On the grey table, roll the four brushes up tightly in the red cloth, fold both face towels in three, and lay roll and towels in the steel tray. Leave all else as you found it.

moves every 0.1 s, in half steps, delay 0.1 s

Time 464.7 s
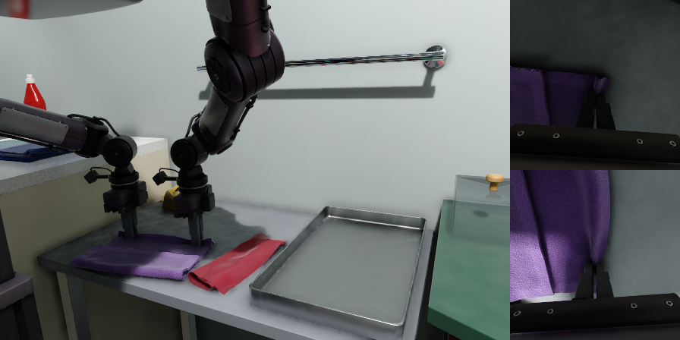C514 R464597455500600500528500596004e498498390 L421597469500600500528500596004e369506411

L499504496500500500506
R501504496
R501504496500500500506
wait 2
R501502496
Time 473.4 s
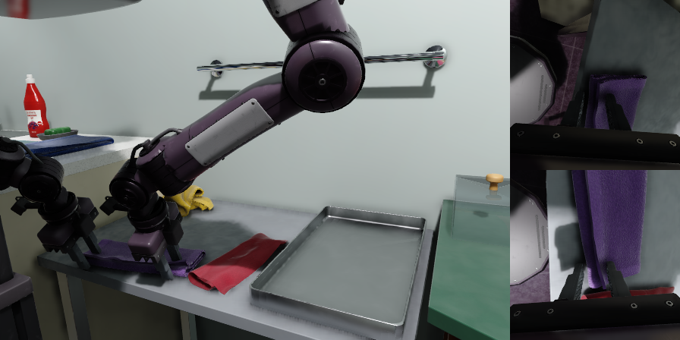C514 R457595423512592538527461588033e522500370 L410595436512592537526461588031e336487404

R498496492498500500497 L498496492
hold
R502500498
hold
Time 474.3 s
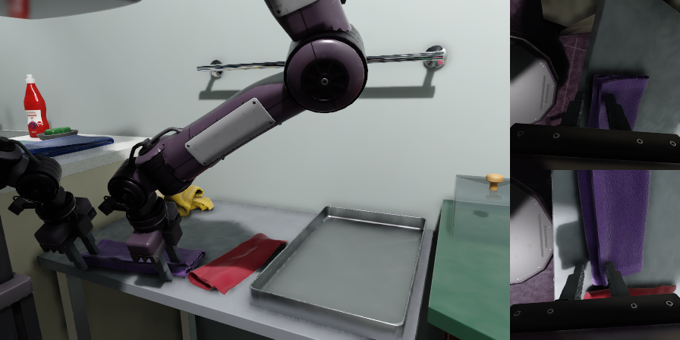C514 R457594421511593536527462589032e523500369 L410594435511593536527462589031e336486404

R512500487 L499498496
R515498486 L497496495
R515494484500500502513 L497492497498500500513
R510486492497500503500 L498486500494498501500
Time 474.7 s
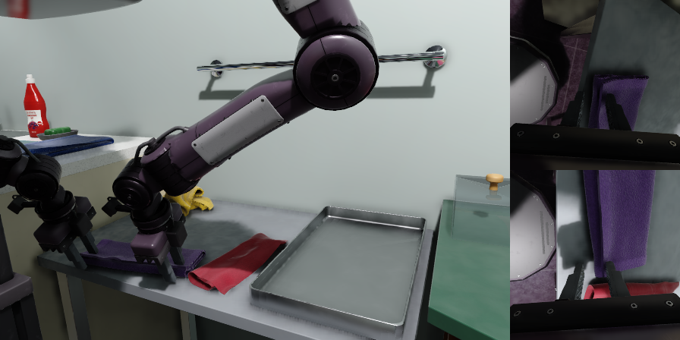C514 R459594419511593535526463589032e525500367 L409594435511593536527463589031e336486404

R506476501492500502500 L501476504493498504500
R504462507492500502500 L502462508493500504500
R505454511492500502500 L504456509492502502500
R504468507 L503470505
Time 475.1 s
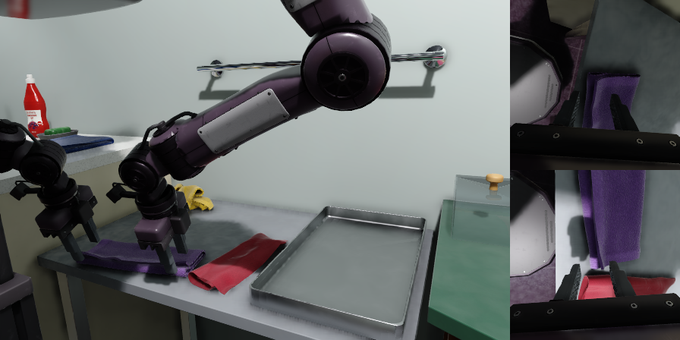C514 R461589419509594532527467591041e528499363 L409589436509594532527467591044e333483406

hold
hold
L500498498
hold
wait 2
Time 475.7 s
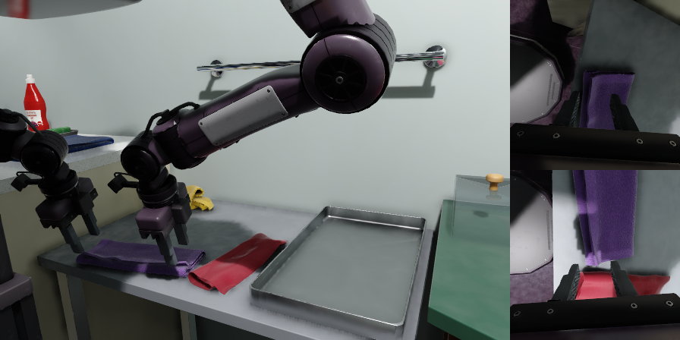C514 R461585420509595529527469591045e528500361 L409585437509595529527469591044e332481406

R504488507499510504500 L508488507496486499500
R506478517497522507500 L514478517493474495500
R509476521497526507500 L517474521493472495500
R507476521497526507500 L516474519493472495500
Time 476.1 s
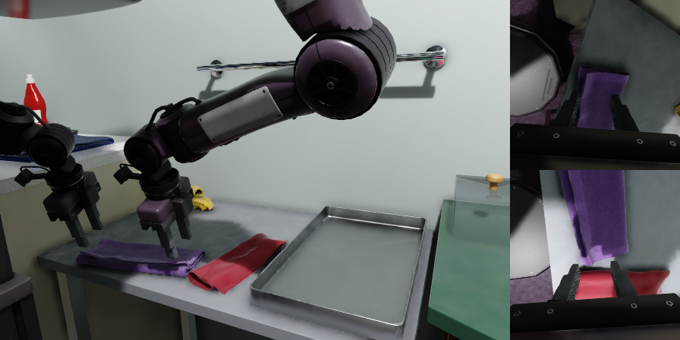C514 R462582423509596527537471588045e526501358 L411582440507596527515472595044e332482405

R509476521497526507500 L517474521491470496500
R509476521497526505500 L515476521491470496500
R509478523497526505500 L515476523492472493500
R509480523497526507500 L515478523492472493500
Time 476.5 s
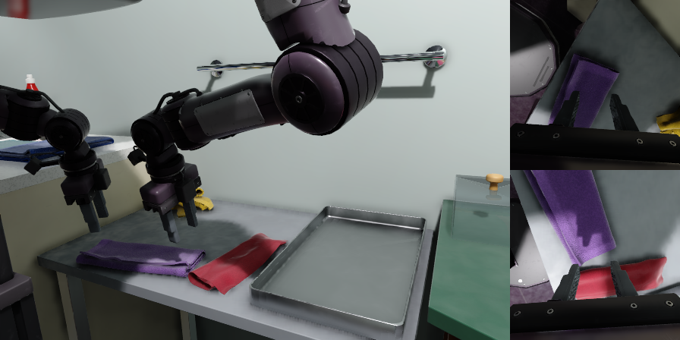C514 R463578427509597524553475581045e520505353 L414577444505597523496477597044e337488397

R511480522497526507500 L515480523493472495500
R511482522497524507500 L518482525493472495500
R511484522497524507500 L518484525493472495500
R511484522497526505500 L516486525491470496500
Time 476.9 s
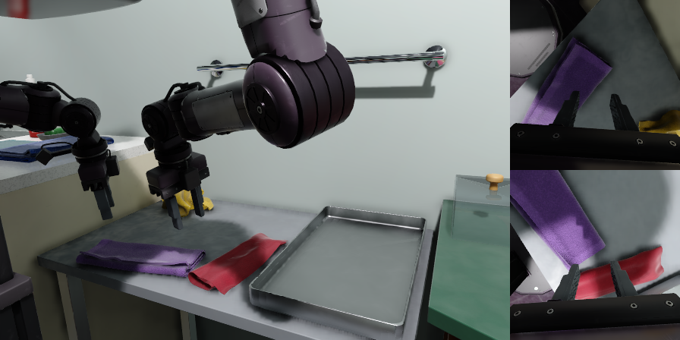C514 R466573433508598519570481568045e512508350 L418573451505598518471485595044e348496386

R511486524499526504500 L516488525491470496500
R513488524499526506500 L516492525493472495500
R513490524499524506500 L518492527495472497500
R511490524499522504500 L518492527497470497500
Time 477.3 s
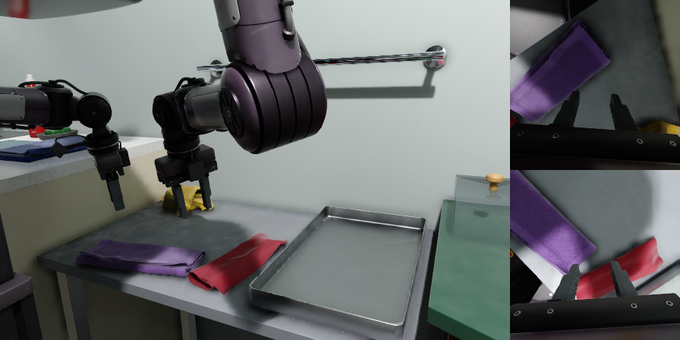C514 R468571438507598516582485555045e506509351 L421571456506599513453491588044e366504380

R513490524500522502500 L517494529497468497500
R513490524502522502500 L517496529498468498500
R511490524501522504500 L517494531498470498500
R514490526501524504500 L519494531498470498500
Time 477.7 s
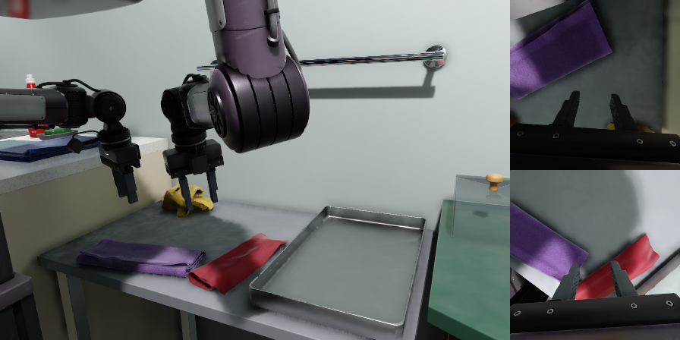C514 R471569445507599515591487539045e502510353 L425570463505599511431495573044e375507382

R514492526501522504500 L519494531498468498500
R516492527501522504500 L517494531500468498500
R514492526501522504500 L517496531499470496500
R514492526503522503500 L517496533497470497500
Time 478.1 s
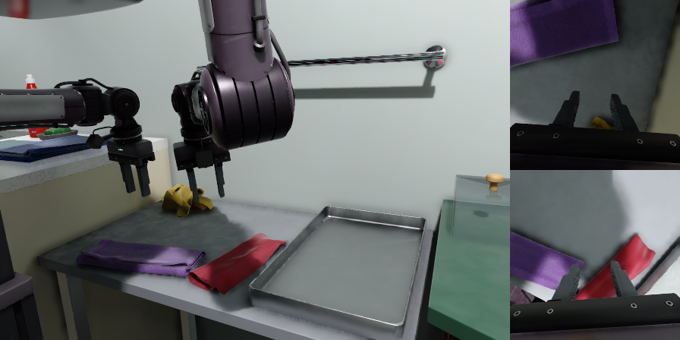C514 R474567451506599513597491522045e499510357 L429569471504599510416498554044e381509388

R514494526501522504500 L519496533498468498500
R516494527500524502500 L519496533498468498500
R514494528500522502500 L517496531498470498500
R514494528501522504500 L517496529497470497500
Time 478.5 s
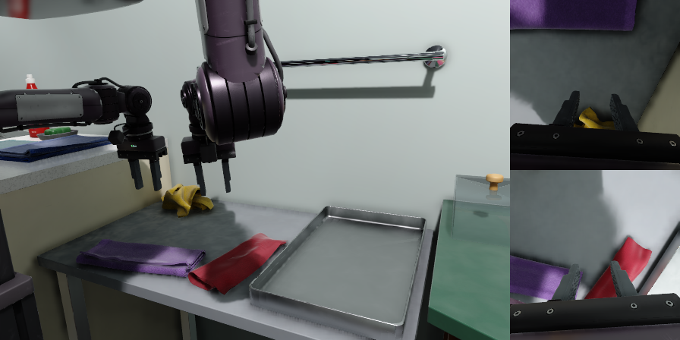C514 R477566456506599513599493507045e497509362 L433569478503600509407500536044e386510395

R514496526501522504500 L517498529499470496500
R514498526503522503500 L517498529500468498500
R516498527502520502500 L517498529498470498500
R516498527500516502500 L517500529498472498500
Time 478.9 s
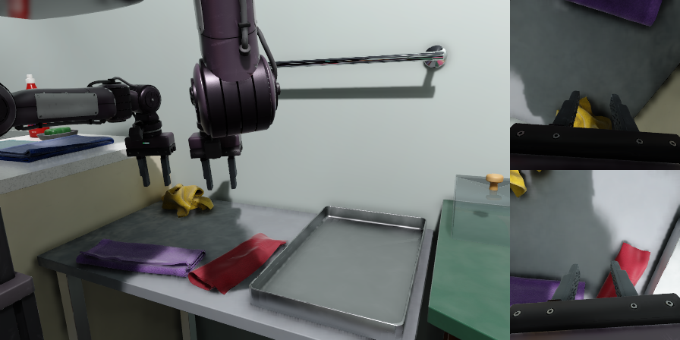C514 R480566463506599512599496488045e495508367 L437568485503600508401503510044e391510401

R514500528500514502500 L514504528500474500500
R514502528502514502500 L514508528500474500500
R514500528502516502500 L514510528498472498500
R516500527500516502500 L516512525498472498500
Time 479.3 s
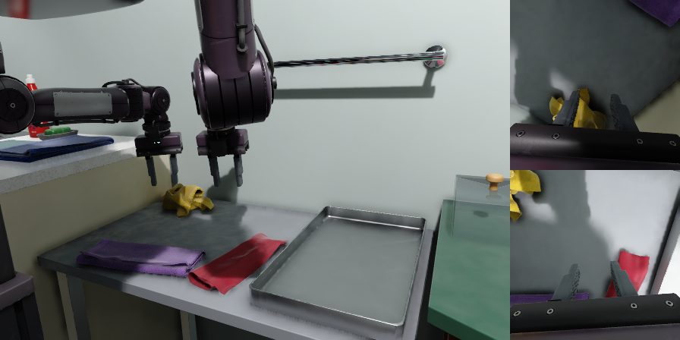C514 R484566470506599512597497477045e494506373 L440570492502600507401503489044e394510408

R516500527502514502500 L516514525500474498500
R516502527502514502500 L516516525500474498500
R516504527500516502500e506484536 L516516525498472498500
R515502530502516502500e511480541 L516518525498472500500
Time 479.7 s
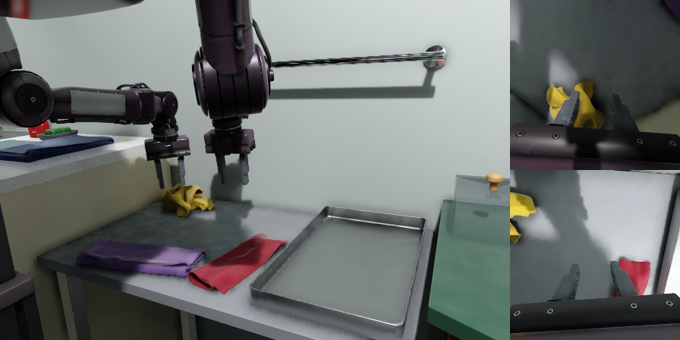C514 R487567477506599512594499466045e493504379 L443574498502600505405504468044e399508414

R517504529502514502500e509480539 L514520526500474500500
R514504528500512502500e504480536 L513518522500476498500
R509502514500508502500e499486525 L506510511500484498500
hold
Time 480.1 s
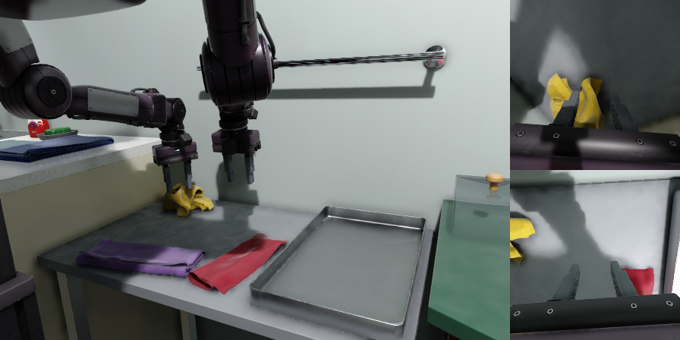C514 R490568483506599512590500456045e495500387 L446578504502600504413504451044e404506421

hold
hold
L505508503500490500493
L510520508498480500500
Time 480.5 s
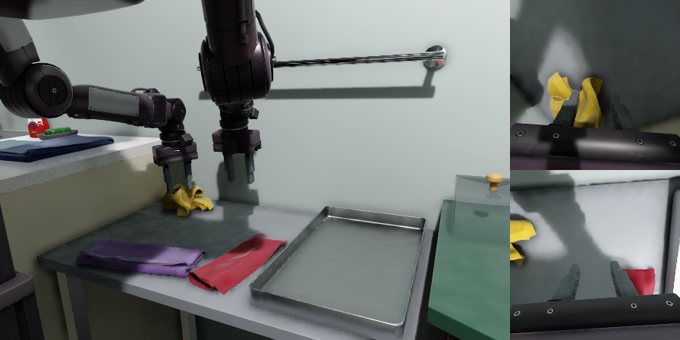C514 R490568483506599512590500456045e495499387 L446578504502600505413504450044e405505421

L510524508498478500500
L508522507500478500500
L503522503500476500500
L502522502500478500500
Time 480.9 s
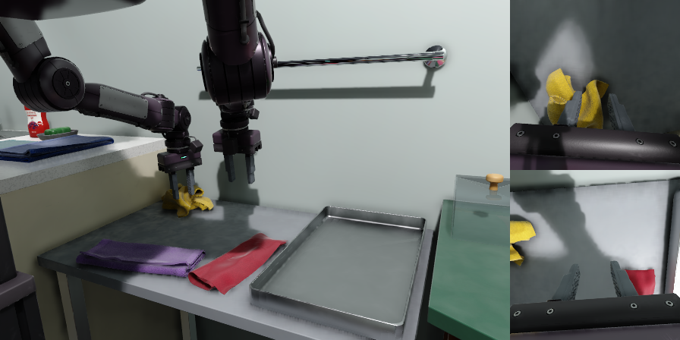C514 R491568484506599512590500456045e495499387 L448584506501600504422503437037e409503425

L502524500500486500500
L502524500
L502526500
R500498498 L500526498
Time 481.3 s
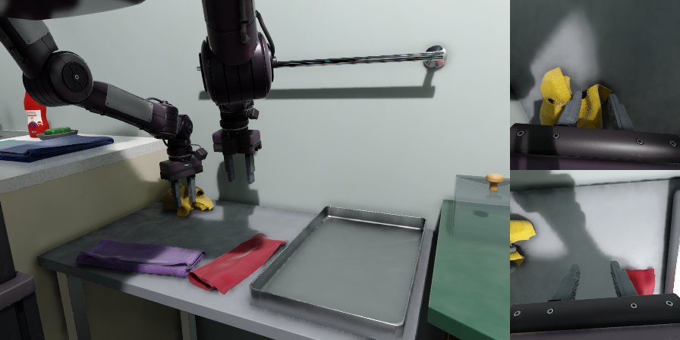C514 R490568483506599512590500456045e495499387 L449589507501600503430503429037e412501429

L499526496
L499522496
L500512498
hold
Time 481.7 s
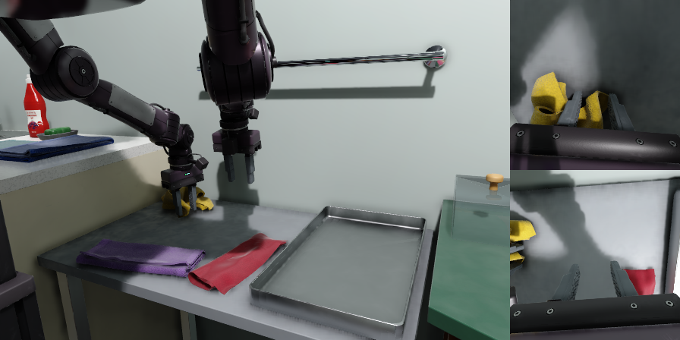C514 R490568484506599512590500456045e495499387 L449596507501600503430503429037e413498432

hold
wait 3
L497496497
hold
hold
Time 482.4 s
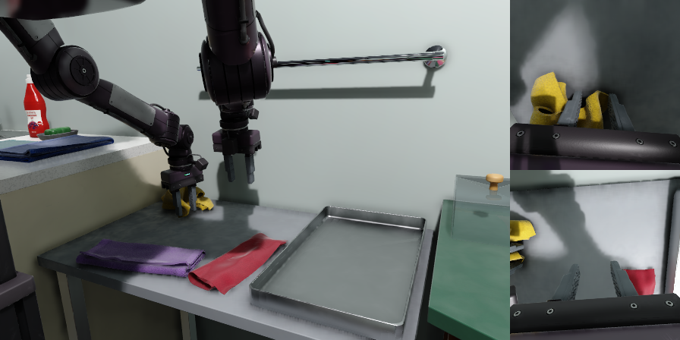C514 R490568484506599512590500456045e495499387 L448596507501600503430503429037e413498433

L499498496
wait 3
L499500496500500500495
L499502496
L500502498
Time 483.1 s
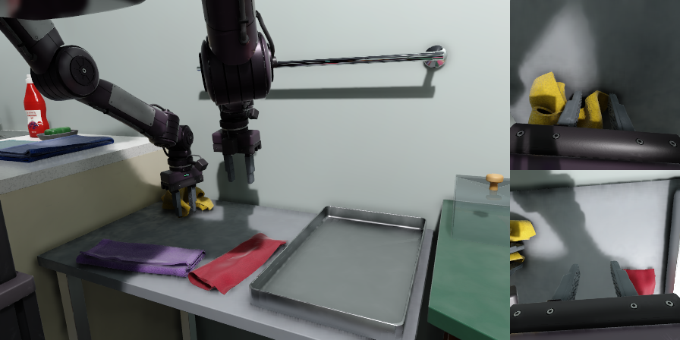C514 R490568484506599512590500456045e495499387 L448596507501600503430503429037e413498433

hold
L502500498500500500495
hold
L499500496500500500495
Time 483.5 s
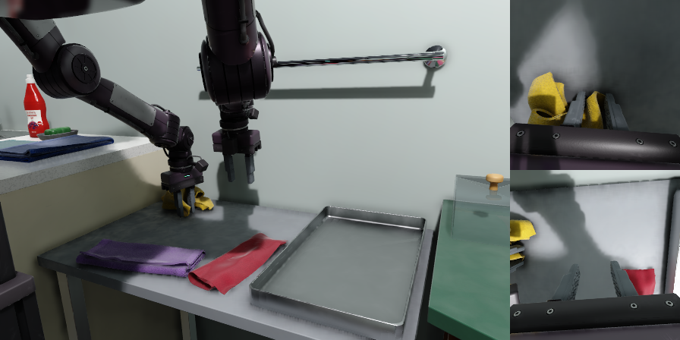C514 R490568483506599512590500456045e495499387 L448597507501600503430503429027e414497434

L499500496
L499500496502500498495
hold
L499500496500500500495
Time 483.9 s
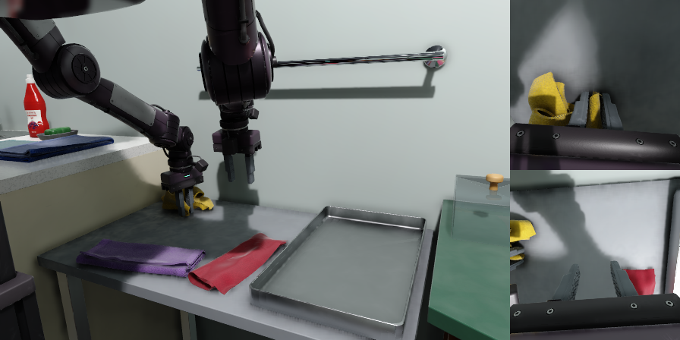C514 R490568483506599512590500456045e495499387 L448597507501600503430503429018e414497434

hold
L499500496500500500496
hold
L499502496500502500497
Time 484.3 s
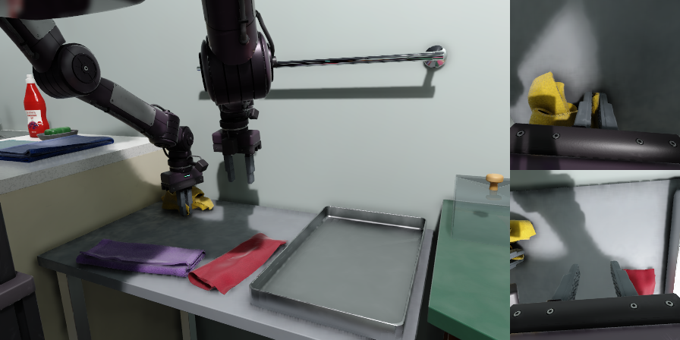C514 R490568483506599512590500456045e495499387 L448597507501600503430503429008e414497434

hold
hold
hold
L499500496502500500497
hold
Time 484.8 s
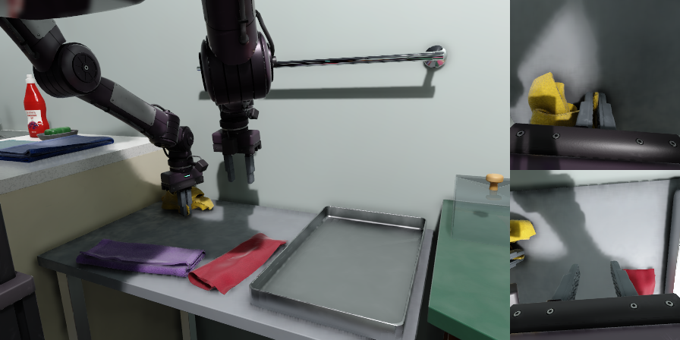C514 R490568483506599512590500456045e495499387 L448597507501600503430503429005e414497434

L499502496500500500500
L499502496500500500505
hold
L499500494
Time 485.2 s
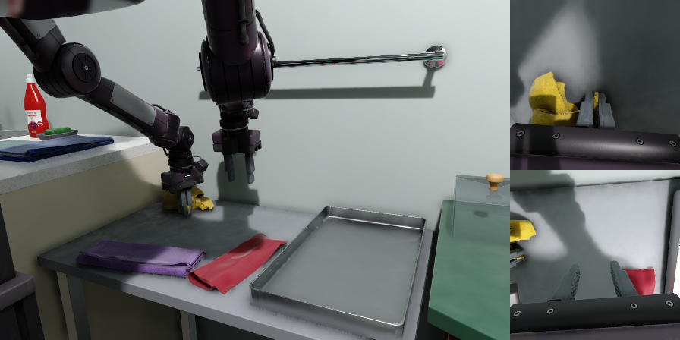C514 R490568483506599512590500456045e495499387 L449597507501600503430503429005e414497434

hold
hold
hold
hold
L499480494
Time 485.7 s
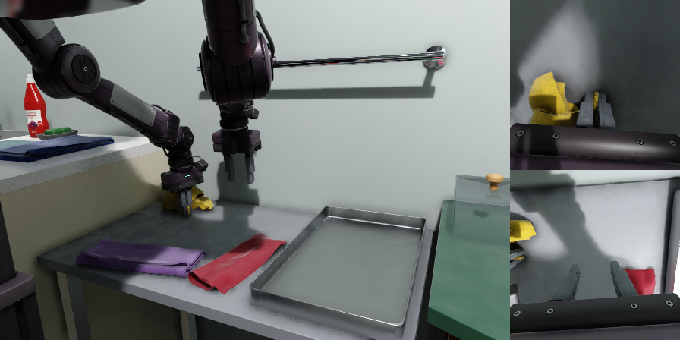C514 R490568484506599512590500456045e495499387 L449597507501600504430503429005e414497434

L496458493
L496450491
L495452489498500498500
L493456487500504498500
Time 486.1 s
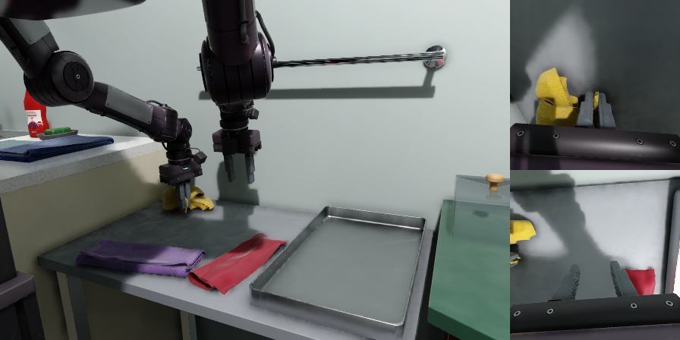C514 R490568484506599512590500456045e495499387 L448592506501600504430503429005e411501428

L491460486502510500500
L488464482502512502500
L485464479502510500500
L482466475502512500500
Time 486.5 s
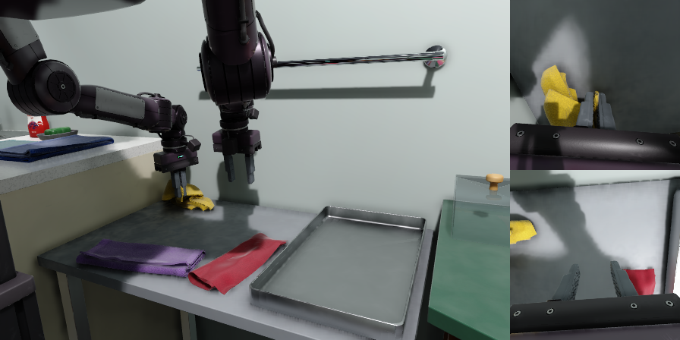C514 R490568484506599512590500456045e495499387 L446582503502600504426504433005e407505422

L480468474502512500500
L480472474502512500500
L480474476502512500500
L480476476502512502500
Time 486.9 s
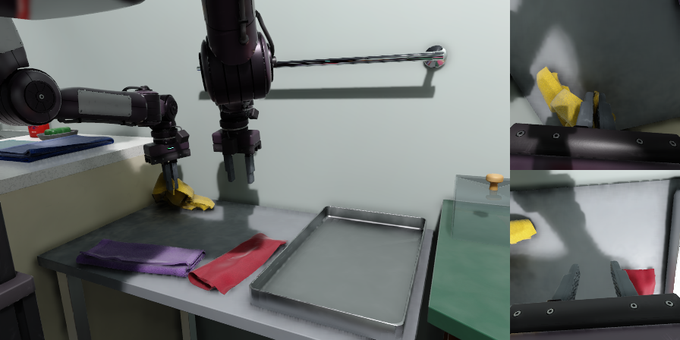C514 R490568483506599512590500456045e495499387 L442575498503600505420506440005e402508414

L480478476502514502500
L482480475502516500500
L480480476502516500500
L480480474502516502500
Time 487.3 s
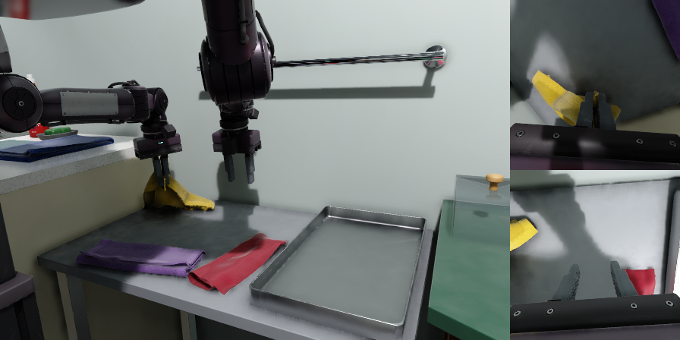C514 R490568484506599512590500456045e495499387 L438571494503600506415506447005e397510407

L478482472502516502500
L478484472502516500500
L478484472502516500500
L479486472502516502500
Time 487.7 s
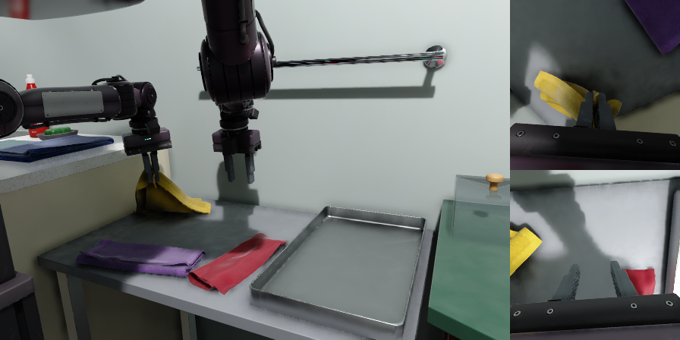C514 R490568484506599512590500456045e495499387 L433567489504600508410507458005e393510401

L480490474502514502500
L486494483502508500500
hold
hold
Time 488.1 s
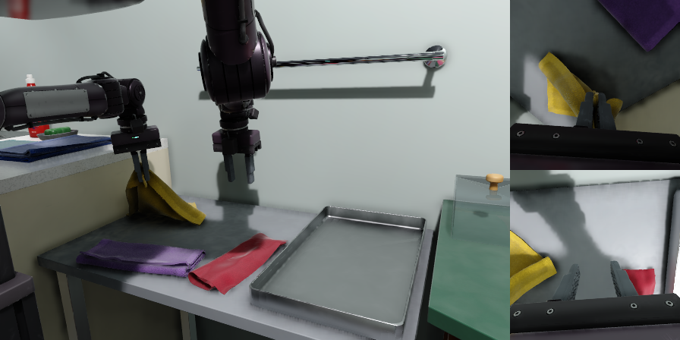C514 R490568483506599512590500456045e495499387 L428565483505599509406508468005e390510394

hold
hold
hold
L502500498
hold
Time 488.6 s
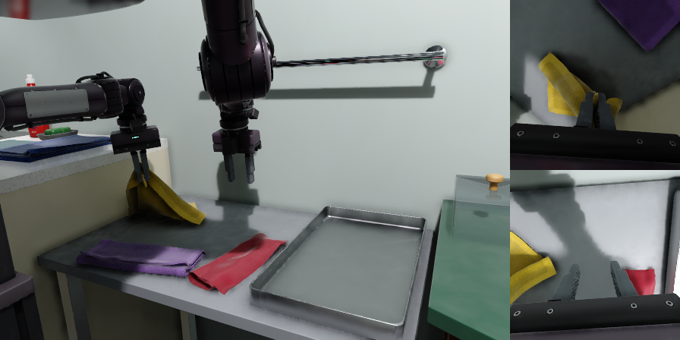C514 R490568484506599512590500456045e495499387 L429565483505599509406508468005e390510394

hold
hold
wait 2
R493492485507496496495 L506480499502498500500
R484484473517492494500 L511464502503494497500
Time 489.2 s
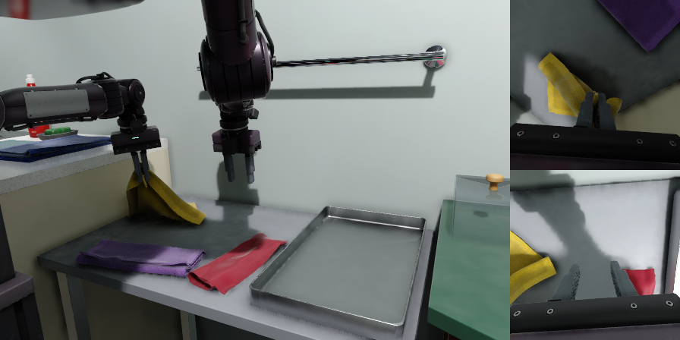C514 R490568484506599512590500456045e495499387 L429565483505599509406508468005e390510394

R479482468521490493500 L511458504505492497500
R479482470519490494500 L513460501505492497500
R478486472519488492500 L511462504505492497500
R478488474519488492500 L511464506505492497500
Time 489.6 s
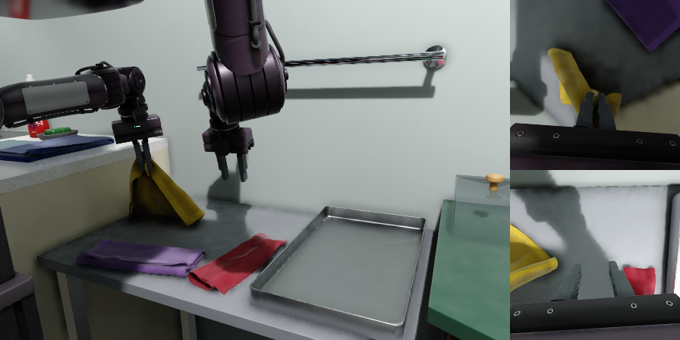C514 R486565478509596526592501462040e499505375 L431557484506599513408511463005e389511395

R478488476519490494500 L511464504503490495500
R478488476519490494500 L511464504503490495500
R478492476519490494500 L511466504505492497500
R476494476519490494500 L511468502505492497500
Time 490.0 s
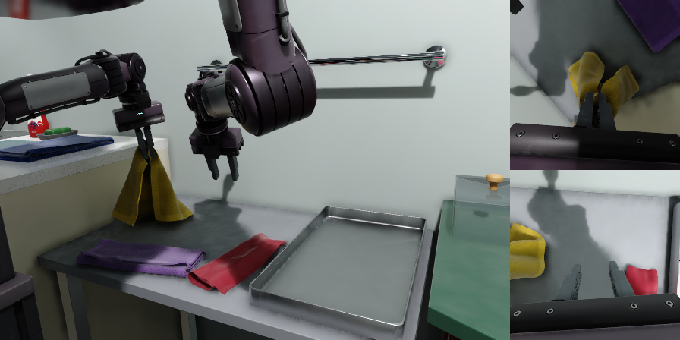C514 R481562473512591540595501470040e507507366 L433549485509598516411515457005e389511396

R477496478517488494500 L511470502505490495500
R477498480518488496500 L511470502503488495500
R477500480518488498500 L511472502503488495500
R477500480516488500500 L511472504503490495500
